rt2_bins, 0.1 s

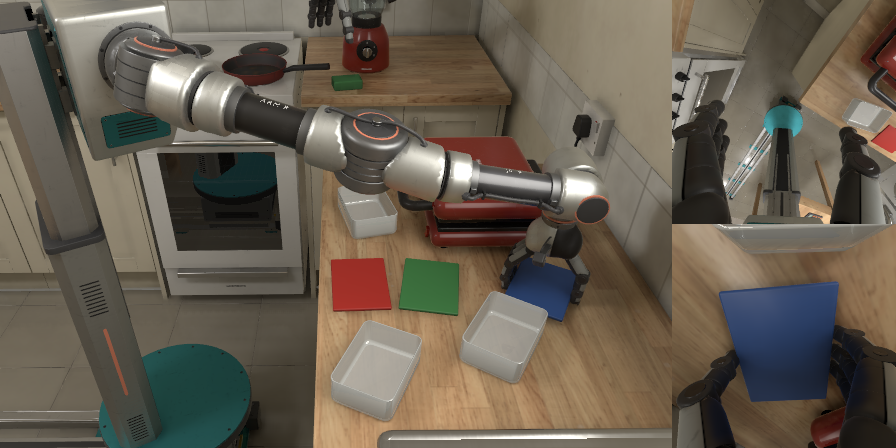R 622 -654 17, 0 0 -100, -53 85 0, 101, tips 0 -60 145, 23 58 147, 0 59 147, -23 58 147. L 557 37 320, 0 0 -100, 0 -100 0, 126, tips 0 76 145, 23 -74 147, 0 -74 147, -23 -74 147. Base. Camera -81 -1187 719, 38 73 -57, 88 -47 -1

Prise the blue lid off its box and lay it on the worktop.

0 128 128 128 128 128 128 49 128 128 128 128 130 128 128 129 127 128 129 127 128 128 128 128 128 128 0 128 128 128 128 128 128 128 128 128 128 128 128 128 128 128
